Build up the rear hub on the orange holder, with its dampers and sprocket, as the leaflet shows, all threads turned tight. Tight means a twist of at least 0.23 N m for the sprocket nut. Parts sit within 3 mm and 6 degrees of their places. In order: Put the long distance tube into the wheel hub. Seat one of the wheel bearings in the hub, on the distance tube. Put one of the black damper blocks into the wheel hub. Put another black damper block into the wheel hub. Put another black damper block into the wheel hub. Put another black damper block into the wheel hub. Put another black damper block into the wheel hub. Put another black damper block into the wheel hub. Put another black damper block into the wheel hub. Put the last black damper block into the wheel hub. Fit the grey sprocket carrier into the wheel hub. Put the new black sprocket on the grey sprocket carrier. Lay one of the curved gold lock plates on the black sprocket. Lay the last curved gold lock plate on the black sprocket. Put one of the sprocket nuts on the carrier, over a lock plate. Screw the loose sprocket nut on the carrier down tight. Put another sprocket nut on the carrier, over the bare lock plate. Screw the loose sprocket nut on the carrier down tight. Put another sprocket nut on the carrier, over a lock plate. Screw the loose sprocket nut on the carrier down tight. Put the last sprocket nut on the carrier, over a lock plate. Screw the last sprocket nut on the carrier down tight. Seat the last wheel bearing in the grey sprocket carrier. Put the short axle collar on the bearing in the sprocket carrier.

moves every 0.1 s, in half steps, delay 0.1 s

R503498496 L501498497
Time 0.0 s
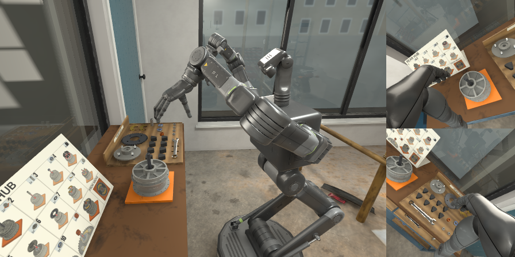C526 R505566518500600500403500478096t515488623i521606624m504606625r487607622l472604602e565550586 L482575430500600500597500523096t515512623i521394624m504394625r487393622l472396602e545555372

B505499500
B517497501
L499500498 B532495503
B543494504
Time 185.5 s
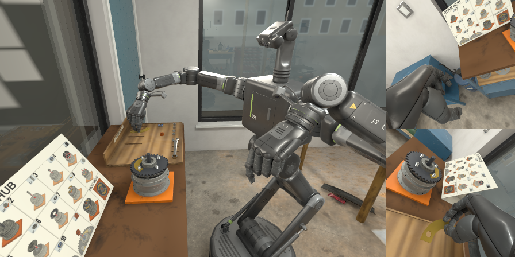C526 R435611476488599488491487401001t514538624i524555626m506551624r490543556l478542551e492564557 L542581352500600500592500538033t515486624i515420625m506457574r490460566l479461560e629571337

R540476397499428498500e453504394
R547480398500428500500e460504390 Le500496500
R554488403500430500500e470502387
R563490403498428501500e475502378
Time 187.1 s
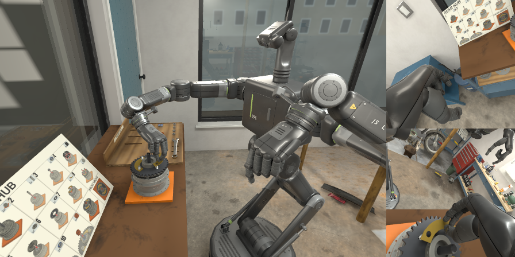C526 R467616424506599484583486445001t514538624i524555626m506551624r490543556l478542551e484570505 L542581352500600501592500538033t515486624i515420625m506457574r490460566l479461560e629571337

R500498504
R499498507
hold
hold
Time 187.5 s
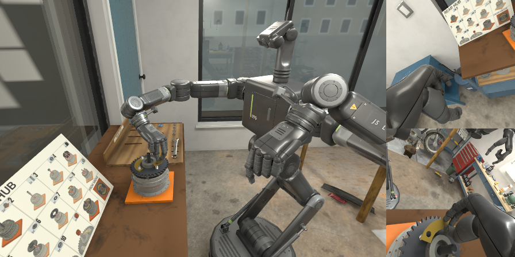C526 R467616424506599484583486445001t514538624i524555626m506551624r490543556l478542551e484570506 L542581352500600501592500538033t515486624i515420625m506457574r490460566l479461560e629571337

hold
R500500504501500497500
R497504508503502496500
hold
hold
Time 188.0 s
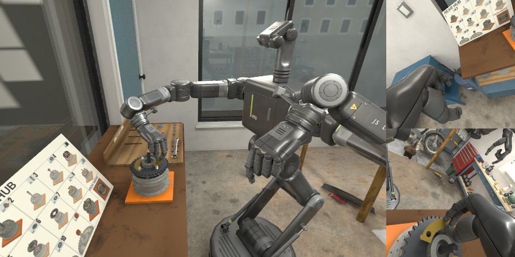C526 R466616425507599485582486444001t514538624i524555626m506551624r490543556l478542551e484571506 L542581352500600501592500538033t515486624i515420625m506457574r490460566l479461560e629571337

hold
hold
R501500502
R501500502500498500500
R501502502
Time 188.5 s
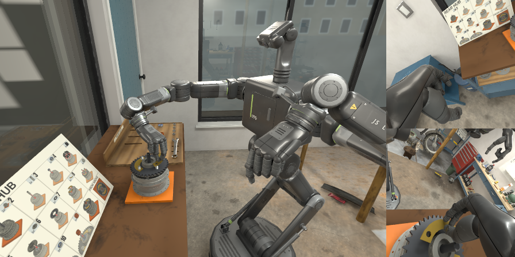C526 R466617425507599485582486445001t514538624i524555626m506551624r490543556l478542551e484571505 L542581352500600501592500538033t515486624i515420625m506457574r490460566l479461560e629571337

R502504504
R502506504
R502506504
R501504502
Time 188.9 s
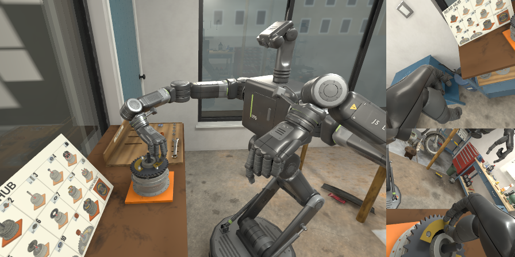C526 R466618425507599485582486445001t514538624i524555626m506551624r490543556l478542551e484572505 L542581352500600501592500538033t515486624i515420625m506457574r490460566l479461560e629571337

R501506502
R501498502
hold
hold
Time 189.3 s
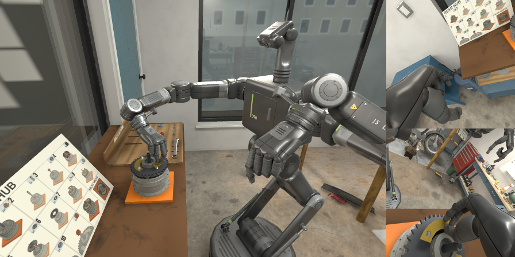C526 R466618425507599485582486445000t514538624i524556626m506551624r490543556l478542551e484572505 L542581352500600501592500538033t515486624i515420625m506457574r490460566l479461560e629571337

hold
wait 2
R502488504
R502480504
R501480502
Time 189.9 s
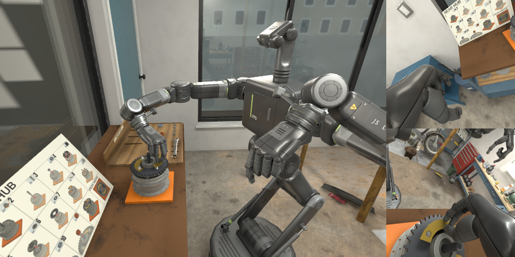C526 R466618425507599485582486445000t514538624i524556626m506551624r490543556l478542551e484572505 L542581352500600501592500538033t515486624i515420625m506457574r490460566l479461560e629571337

hold
hold
R502498504
hold
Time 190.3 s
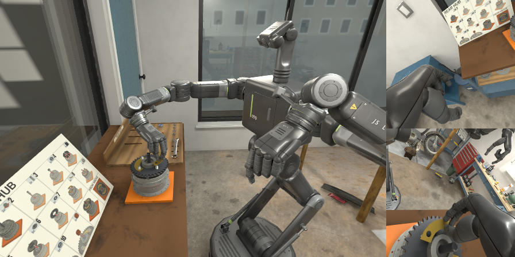C526 R466615425507599485582486445001t514538624i524556626m506551624r490543556l478542551e484571505 L542581352500600501592500538033t515486624i515420625m506457574r490460566l479461560e629571337

hold
R499502503
R499506503
R499504503499502498500
R502500504
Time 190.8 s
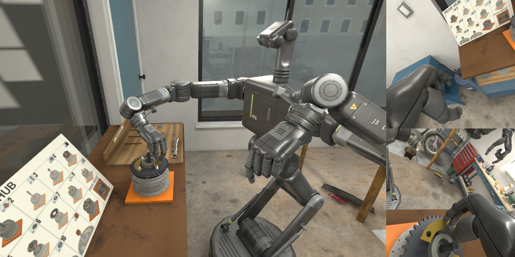C526 R466616425507599485582486445001t514538624i524556626m506551624r490543556l478542551e484572505 L542581352500600501592500538033t515486624i515420625m506457574r490460566l479461560e629571337

R502498504
hold
hold
hold
R501500502501498502500
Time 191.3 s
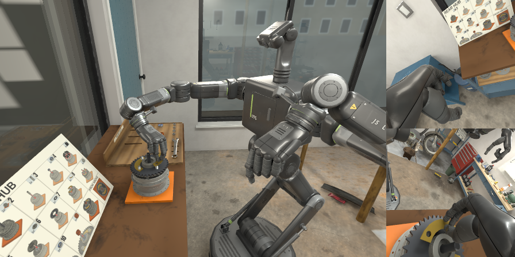C526 R466616425508599485582485444001t514538624i524556626m506551624r490543556l478542551e484572505 L542581352500600501592500538033t515486624i515420625m506457574r490460566l479461560e629571337

R501502502
R501502502
R501504502
R501504502
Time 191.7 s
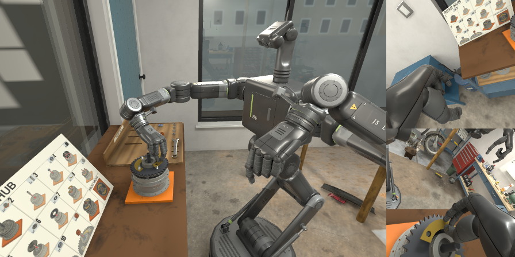C526 R466617425507599486582486445001t514538624i524556626m506551624r490543556l478542551e484572505 L542581352500600501592500538033t515486624i515420625m506457574r490460566l479461560e629571337

R502506504
R502504504
R502506504
R501498502
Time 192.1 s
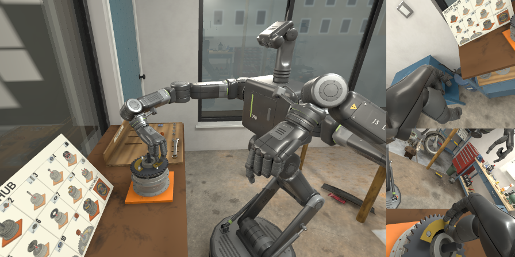C526 R466618425507599485582486445000t514538623i524556626m506551624r490543556l478542551e484572505 L542581352500600501592500538033t515486624i515420625m506457574r490460566l479461560e629571337

hold
hold
hold
hold
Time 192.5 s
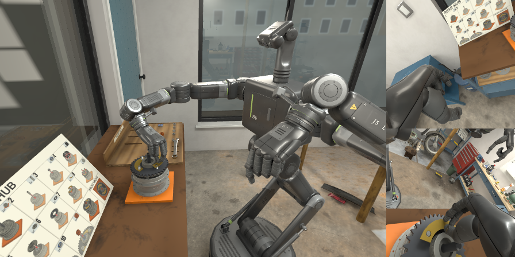C526 R466618425507599486582486445000t514538624i524556626m506551624r490543556l478542551e484572505 L542581352500600501592500538033t515486624i515420625m506457574r490460566l479461560e629571337

hold
R502488504
R502480504
R502480504
hold
